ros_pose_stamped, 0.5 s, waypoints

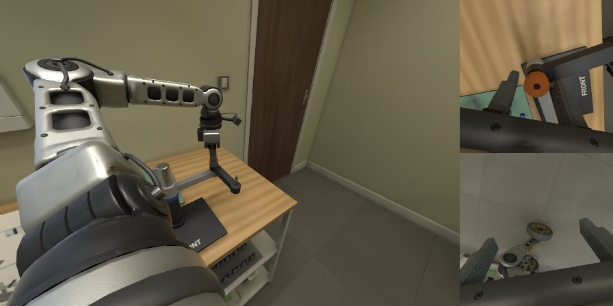R 101 -499 792, 0 0 -100, -87 -50 0, 110. L 308 482 1004, 0 0 -100, -49 -87 0, 46. Base. Head 55 30. Camera 92 74 1293, 50 71 -50, 82 -57 0
right_pose: {position: {x: 0.1005, y: -0.4994, z: 0.7921}, orientation: {x: 0.866, y: -0.500, z: 0.000, w: 0.001}}
right_gripper: {position: 0.1100}
left_pose: {position: {x: 0.3076, y: 0.4817, z: 1.0042}, orientation: {x: 0.967, y: -0.255, z: 0.002, w: 0.001}}
left_gripper: {position: 0.0459}
base: {forward: 0.0000, left: 0.0000, turn_left: 0.000}
head: {pan: 0.960, tilt: 0.522}

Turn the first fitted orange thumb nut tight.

left_pose: {position: {x: 0.3075, y: 0.4826, z: 1.0029}, orientation: {x: 0.774, y: -0.633, z: 0.000, w: 0.001}}
left_gripper: {position: 0.0259}
